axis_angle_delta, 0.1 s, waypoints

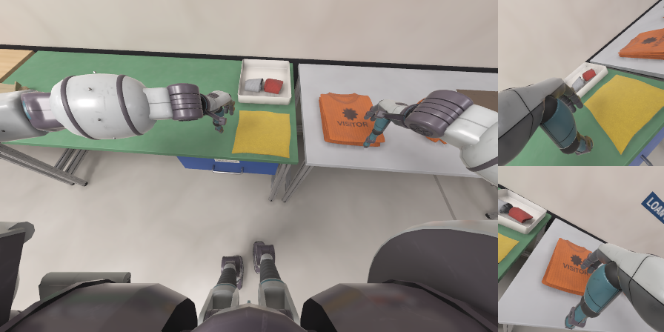R 525 -455 1007, 7 -1 -100, 94 -33 7, 108, tips 21 -6 154, 30 122 155, 5 122 155. L 583 96 994, 13 -5 -99, -93 34 -14, 70, tips 21 -12 153, 30 -103 154, 6 -103 154. Base. Head 0 63. Camera 107 -1 1515, 46 0 -89, 0 -100 0

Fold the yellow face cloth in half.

right position: 0.2 0.0 -0.1; rotation: -0.61 0.78 -0.13 0.3; gripper: 10.8; thumb: 0.0 0.0 0.0; index: 0.0 0.0 0.0; middle: 0.0 0.0 0.0
left position: 0.2 0.1 -0.2; rotation: 0.32 0.34 -0.88 0.9; gripper: 7.0; thumb: 0.0 0.0 0.0; index: 0.0 0.0 0.0; middle: 0.0 0.0 0.0
base: -3.4 -0.4 -2.8
